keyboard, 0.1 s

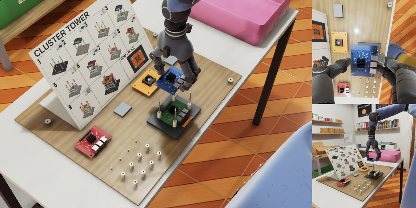R 54 923 842, 0 100 0, 81 0 -59, 69, tips 0 -47 176, 15 44 178, -15 44 178. Camera 1088, 0 78 62, 100 0 0

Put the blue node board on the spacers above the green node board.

> f2 s13 x14
